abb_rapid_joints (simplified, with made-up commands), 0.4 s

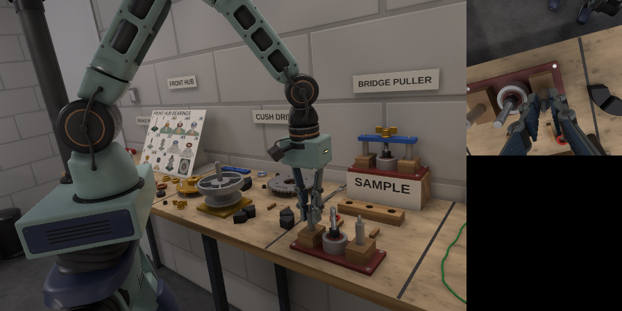R joints -3 33 -8 116 10 32 -52, 463 -32 84, 0 1 -100, -64 77 1, 17. Torso joints 435. Base. Camera 255 -687 436, 8 96 -27, 98 -12 -14
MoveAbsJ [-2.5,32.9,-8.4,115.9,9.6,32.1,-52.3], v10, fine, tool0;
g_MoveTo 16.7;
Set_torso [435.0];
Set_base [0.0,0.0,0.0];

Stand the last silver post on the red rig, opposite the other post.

MoveAbsJ [-2.4,32.9,-8.3,116.0,9.6,31.9,-52.4], v10, fine, tool0;
g_MoveTo 35.9;
